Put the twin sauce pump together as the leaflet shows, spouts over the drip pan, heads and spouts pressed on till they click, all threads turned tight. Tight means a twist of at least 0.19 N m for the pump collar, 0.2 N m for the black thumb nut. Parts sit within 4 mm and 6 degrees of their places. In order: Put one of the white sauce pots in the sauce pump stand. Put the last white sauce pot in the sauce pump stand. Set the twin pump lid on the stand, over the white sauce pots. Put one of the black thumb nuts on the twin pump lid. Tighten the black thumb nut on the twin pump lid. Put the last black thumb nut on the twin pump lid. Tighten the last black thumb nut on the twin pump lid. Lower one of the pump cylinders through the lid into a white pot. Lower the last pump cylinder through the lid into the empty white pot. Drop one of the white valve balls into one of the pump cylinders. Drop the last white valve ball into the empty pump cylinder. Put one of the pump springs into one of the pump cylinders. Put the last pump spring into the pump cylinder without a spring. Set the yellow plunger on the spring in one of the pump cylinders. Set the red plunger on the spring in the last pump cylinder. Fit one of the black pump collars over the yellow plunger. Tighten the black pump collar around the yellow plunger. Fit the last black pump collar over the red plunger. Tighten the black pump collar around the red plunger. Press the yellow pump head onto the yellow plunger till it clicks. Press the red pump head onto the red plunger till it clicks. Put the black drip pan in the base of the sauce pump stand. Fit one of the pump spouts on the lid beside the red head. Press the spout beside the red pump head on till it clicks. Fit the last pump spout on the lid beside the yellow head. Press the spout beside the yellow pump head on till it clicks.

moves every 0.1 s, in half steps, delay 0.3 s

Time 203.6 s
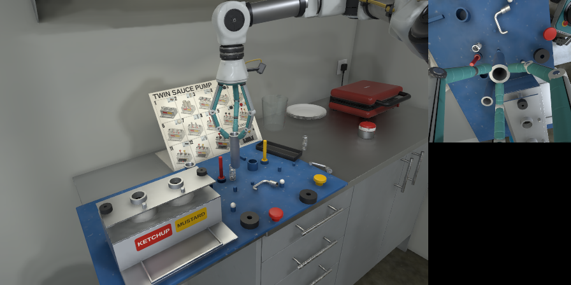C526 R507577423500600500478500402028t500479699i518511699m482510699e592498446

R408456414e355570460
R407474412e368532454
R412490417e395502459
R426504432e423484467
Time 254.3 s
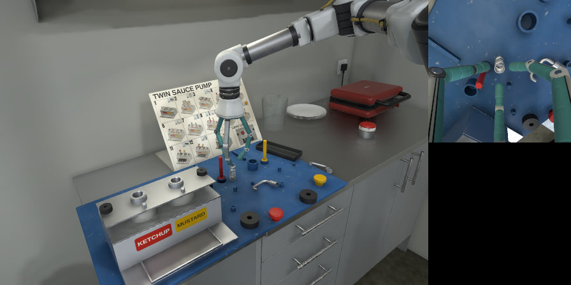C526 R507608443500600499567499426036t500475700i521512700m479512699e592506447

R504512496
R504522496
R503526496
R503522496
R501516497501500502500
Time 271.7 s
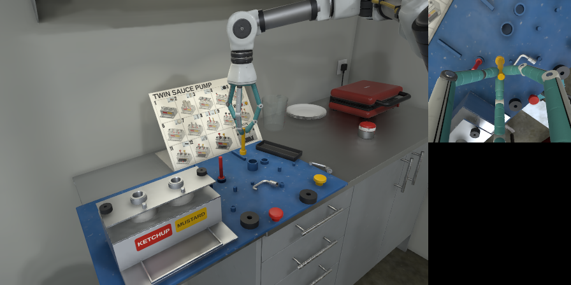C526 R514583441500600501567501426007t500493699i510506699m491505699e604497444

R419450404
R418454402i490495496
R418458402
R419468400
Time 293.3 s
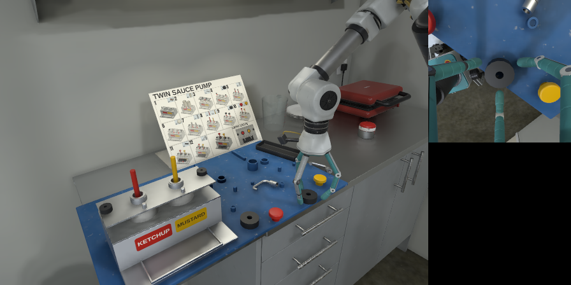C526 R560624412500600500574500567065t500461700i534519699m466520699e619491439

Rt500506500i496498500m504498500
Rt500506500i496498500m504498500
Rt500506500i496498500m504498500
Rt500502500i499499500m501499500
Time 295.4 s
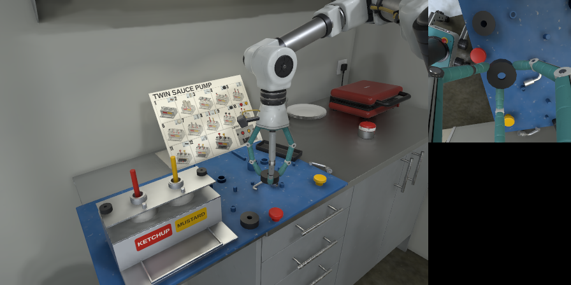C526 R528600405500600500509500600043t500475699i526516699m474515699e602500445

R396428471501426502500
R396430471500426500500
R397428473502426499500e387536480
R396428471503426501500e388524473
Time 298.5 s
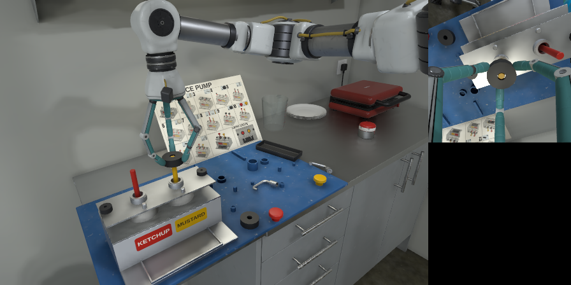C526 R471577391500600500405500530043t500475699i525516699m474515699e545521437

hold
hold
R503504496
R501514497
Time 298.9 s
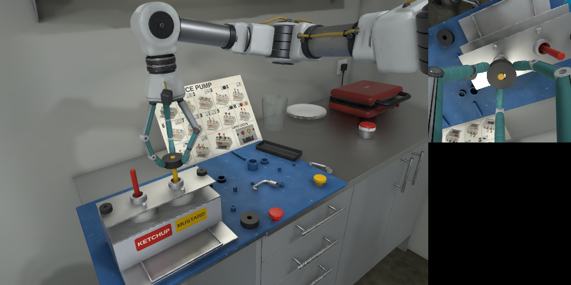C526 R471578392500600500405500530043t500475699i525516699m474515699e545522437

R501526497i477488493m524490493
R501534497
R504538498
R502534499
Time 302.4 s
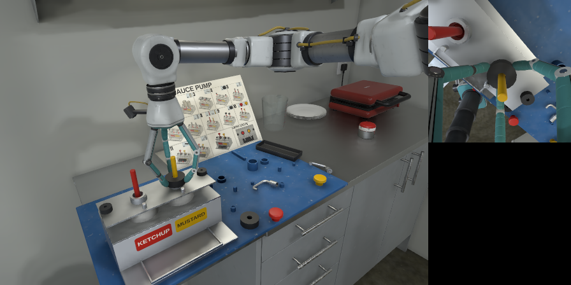C526 R469591391500600500572500569043t500475699i525515699m475516699e545527436

R504502503502630499500
R504502503500630500500
R505502502500630500500e506496504
R505502502500630500500
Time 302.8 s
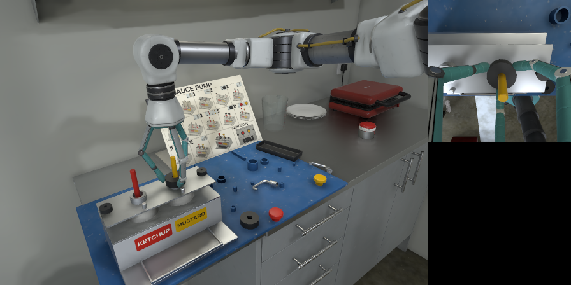C526 R469591392500600500600500494043t500475699i525516699m475516699e545528436

R504502500502630499500
R506502499500630500500
R506502499500630500500
R507502496500630500500
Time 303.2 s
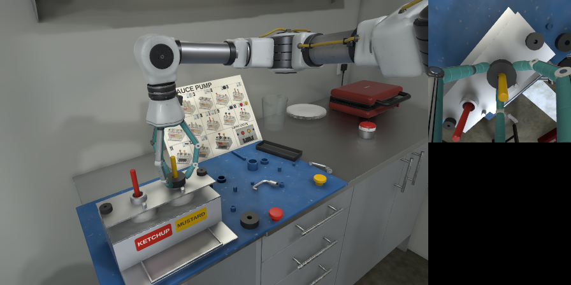C526 R469591393500600500564500423043t500475699i525516699m475516699e546528436

R507502496500630500500
R506502495500630500500
R504502496499622498500
R504502496499584498500
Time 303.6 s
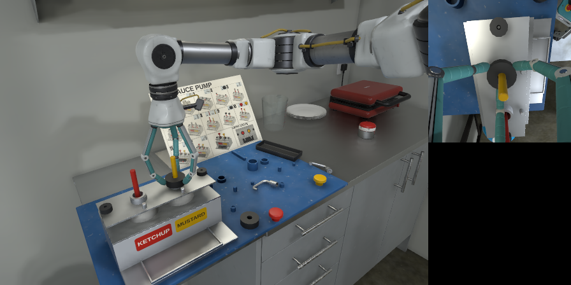C526 R470591393500600500488500401043t500475699i525516699m475516699e547528437

R503502496500542500500
hold
hold
hold
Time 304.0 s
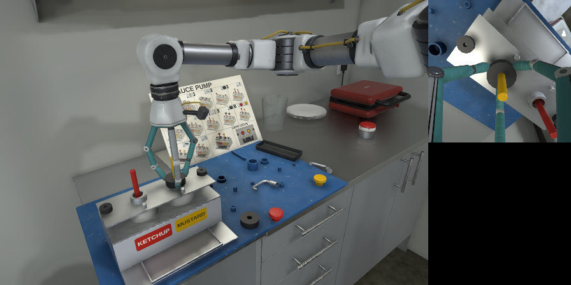C526 R470592393500600499425500433043t500475699i525516699m475516699e547529437

R501498497501494497500t500512497i477492493m522490493
R498494496502480499500t500504499i492497498m507496498
R497494495502442499500t500499500i501500500m499500500
R497494495500404500500t500499500i501500500m499502500
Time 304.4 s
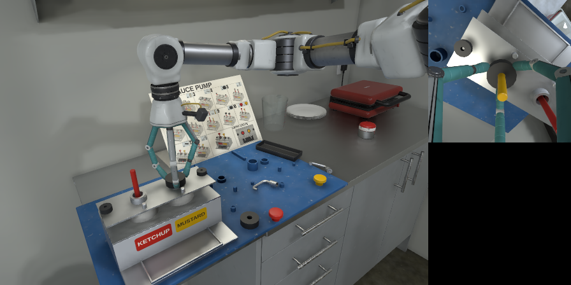C526 R471592393500600500422499438043t500475699i525516699m475516699e547530437

R499494494500380500500t500499500i501501500m499502500
R500496496500372500500t500499500i502501500m499502500
R500496496500370500500t500495499i504502500m497502500
R501496497500370500500t500494500i503501501e504488504
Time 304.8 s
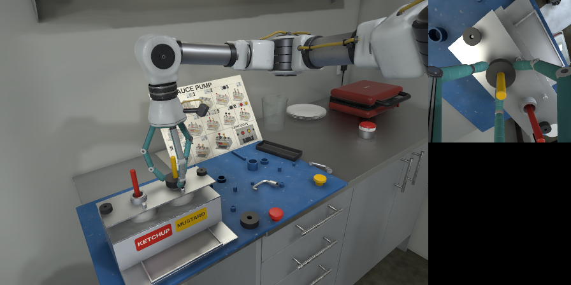C526 R470591392500600500454500411047t500472699i526517699m473516699e546530436

R503498496500370500500t500495500i501500500m499500500
R504498498501370502500m500499501
R504498498500370500500i500499500
R504496498500370500500
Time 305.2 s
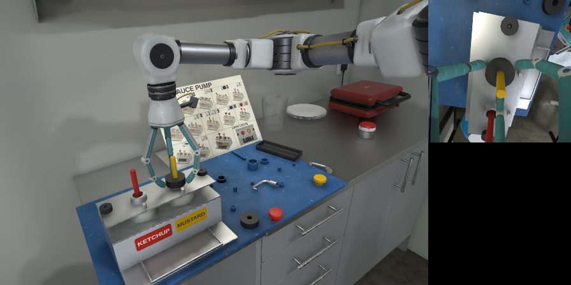C526 R470591392500600500533500406056t500466699i530518699m470518699e546529436

R503496496500370500500
R503498496500370500500
R503498496500370500500
R502498499500370500500
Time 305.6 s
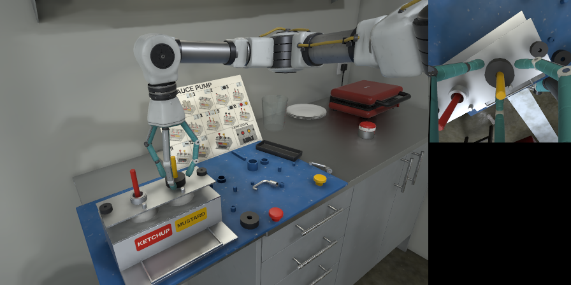C526 R470591392500600500592500461056t500465699i530518699m470517700e546527436

R502498499498370501500m499502500
R502498499498370501500
R504496498500370500500
R503496496501370502500
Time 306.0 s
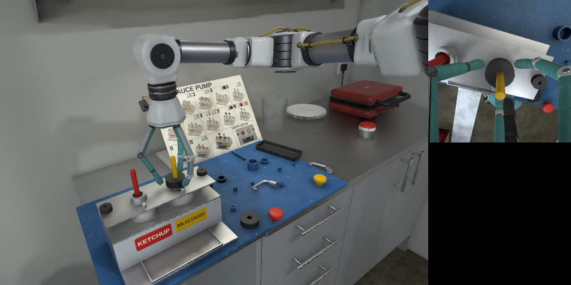C526 R470591392500600500591500541056t500465699i530517699m471517700e546527436

R503496496500370500500
R503498496500370500500
R501498497500372500500e504488504
R501498497500370500500
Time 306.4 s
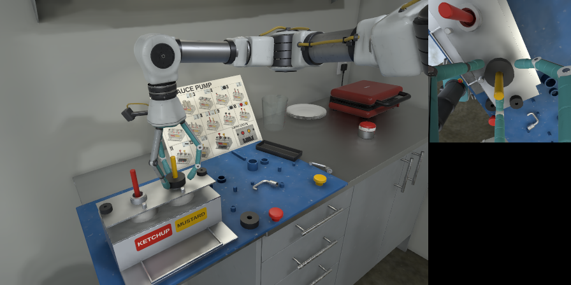C526 R470591392500600500532500595057t500465699i530517699m470518700e546527437

R502496499500370500500
R504498498500370500500
R503498496500370500500
R503496496500370500500
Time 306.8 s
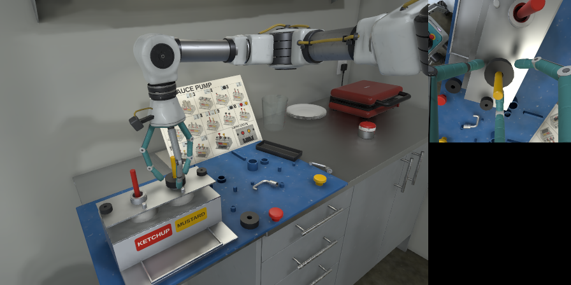C526 R470591392500600500452500588057t500465699i530517699m470518700e546525437

R503496496500370500500
R501496497500378500500
R501498497500416500500
hold
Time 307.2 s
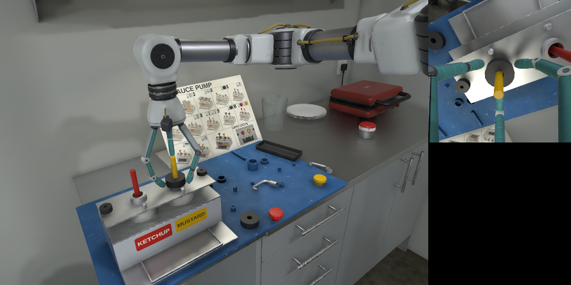C526 R470591392500600500403500524057t500465699i530517699m470518700e546525437

hold
R504498498
R504498498500500500500
hold
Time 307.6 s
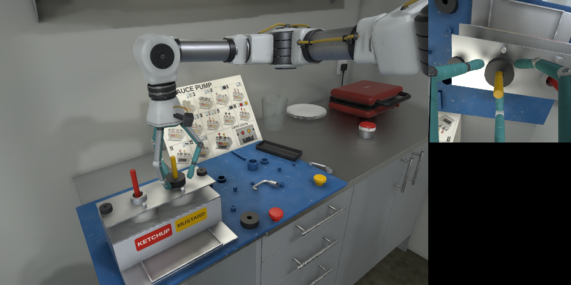C526 R470591392500600500403500477057t500465699i530517699m470518700e546525437

hold
Rt500502500i498499500m502498500
Rt500504500i496498500m504497500
Rt500504500i496498500m504497500
Rt500504500i496498500m505498500
Rt500504500i496498500m505498500
Rt500504500i501500500m505498500
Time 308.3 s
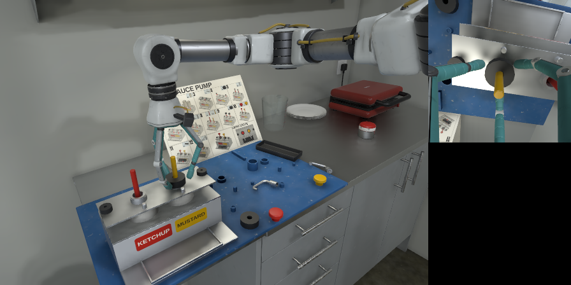C526 R470591392500600500403500477053t500467699i528516699m471516700e546525437

Ri495497499m505497499
Rt500511497i485491495m515491495
Rt500518495i475485492m524486491
Rt500520494i473485491m527485490
R503496496500508500500
R501496497500546500500
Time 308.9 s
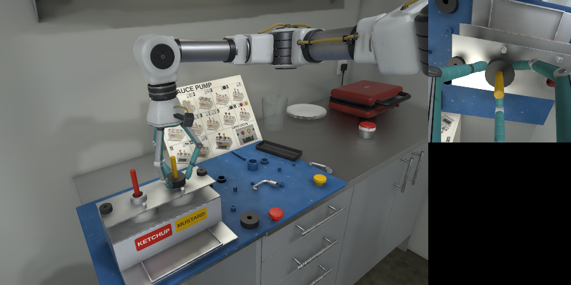C526 R470591392500600500403500477043t500472699i525514699m476514699e546525437

R501496497500590500500
R501496497500618500500
R501496497501628502500
R501496497501632502500
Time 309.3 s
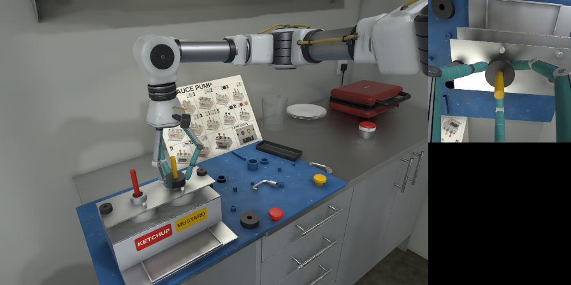C526 R470591392501600500400501494042t500472699i525514699m477514699e546525437

R501496497500632500500
R501496497500632500500
R501496497500632500500e504496503
R501496497500632500500i473487491
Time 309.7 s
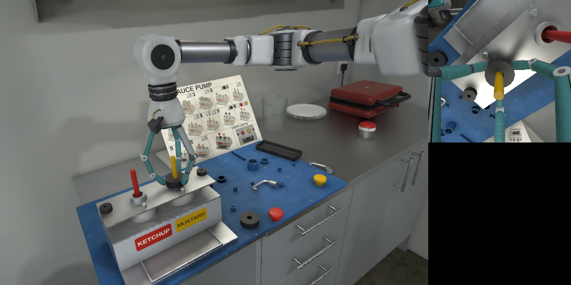C526 R470591392500600500427500568042t500472699i525514699m477514699e546526437

R501496497501632502500
R501496497501632502500
R501496497500632500500
R501496497500632500500
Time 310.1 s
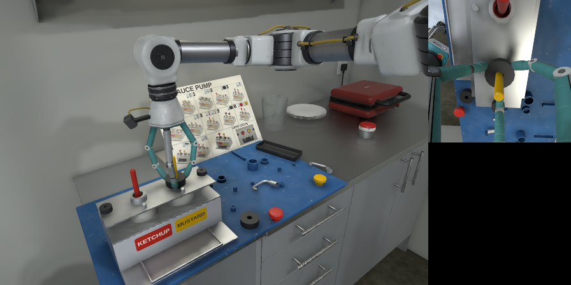C526 R470592392501600499501500600042t500472699i524514699m476514699e546526437

R501496497500632500500
R502496499500632500500
R502496499500632500500
R504496498500632500500
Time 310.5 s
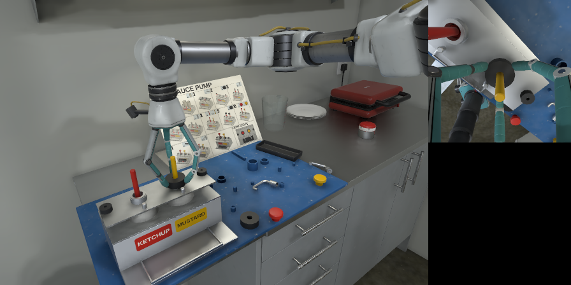C526 R470592392500600500575500566042t500473698i524515699m476514699e546527437

R503496496502632499500
R503496496502632499500
R503496496500632500500e503500501
R504496498500632500500
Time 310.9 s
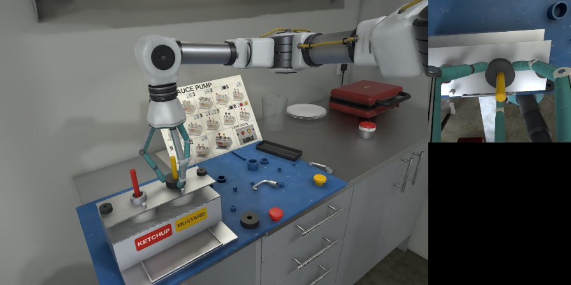C526 R470592392500600499599500489042t500473698i524514699m476514699e546528437

R504496498500630500500
R503496496500630500500
R503496496500632500500
R503496496500632500500t500518495i473488491m525484490
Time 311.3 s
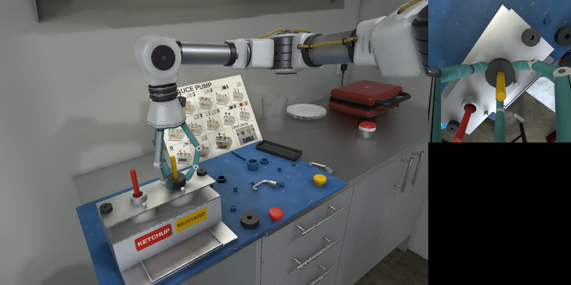C526 R470592392500600500558500419042t500473698i525514699m476514699e546528436

R503496496500632500500
R503496496500632500500e500500500
R501496497500624500500
R501496497500586500500
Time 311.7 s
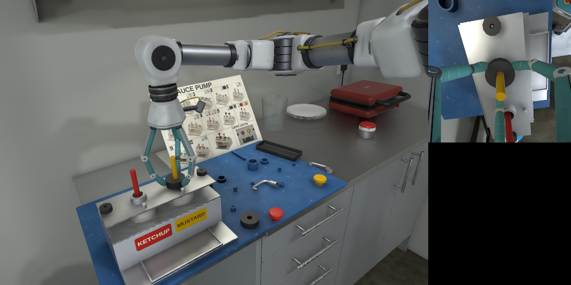C526 R470592392500600500479500402042t500473698i524514699m476514699e546529436

R501496497500542500500
hold
hold
hold
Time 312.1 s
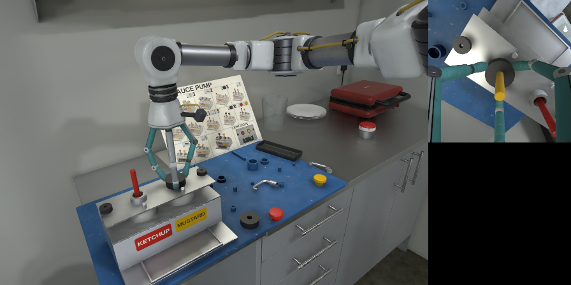C526 R470592392500600500423500437042t500473698i524514699m476514699e546530436

R501492497500492500500t500509498i486494496m513492496
R501488497500478500500t500501500i500500501m500500501
R501488497500442500500t500499500i501500500m499501500
R503490496500406500500t500499500i501500500
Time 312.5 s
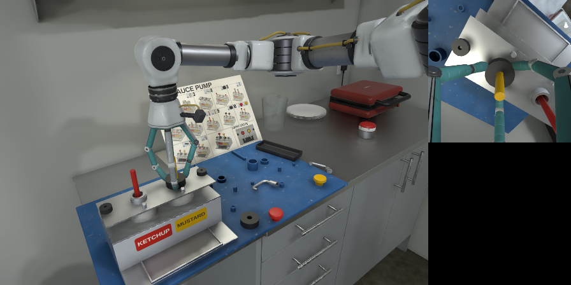C526 R470592392500600500421500438042t500472698i524515699m476514699e546530436

R503494496500382500500t500499499i501501499m499501499
R503496496500374500500t500499500i502501500m498502500
R503498496500372500500t500497500i503502500m497502500
R504498498500372500500i503501500m497502500
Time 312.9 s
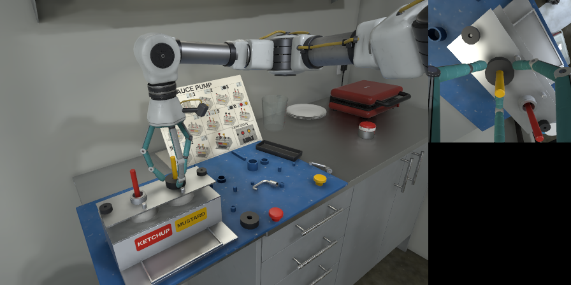C526 R470591392500600500453500412047t500470699i526515699m474514699e546529436

R504498498500372500500t500498500
R502498499500372500500t500498501
R501498497501370502500m499501500
R501496497501370502500e507490505
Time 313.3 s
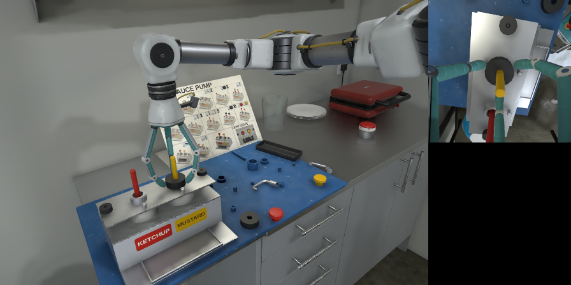C526 R470591392500600500531500405054t500467699i529517699m471517699e546529436

R503496496501372502500
R504496498500372500500i501500500
R504498498500372500500
R502498499500372500500
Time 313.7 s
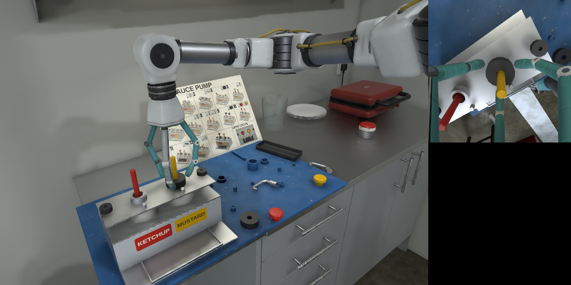C526 R469591392500600500591500458056t500465700i530517699m470518699e546528436

R503498496500372500500
R503498496500380500500
R503500496500416500500
R503502496
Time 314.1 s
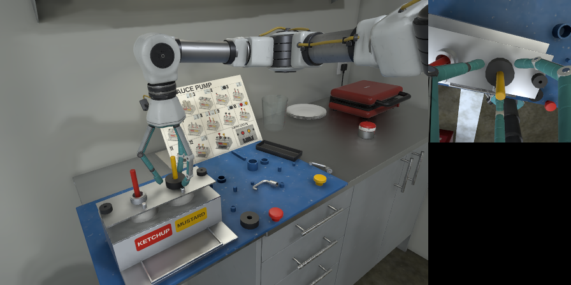C526 R470591392500600500593500537057t500465700i530517699m470518699e546527436

R504502498
hold
hold
hold
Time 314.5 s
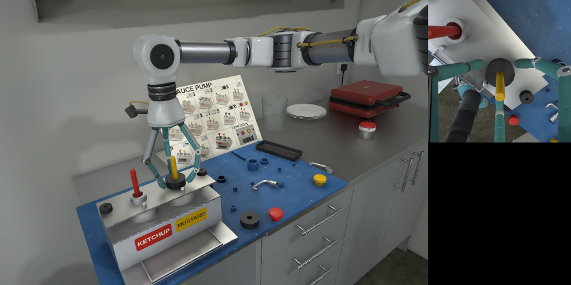C526 R470591392500600500566500575057t500465700i530517699m470518699e546527436

Rt500503500i498499500m502499500
Rt500505500i496498500m504497500
Rt500505500i496498500
Rt500505500i496498500m504498500
Rt500505500i496498500m504498500
Rt500501500i500501500m500500501
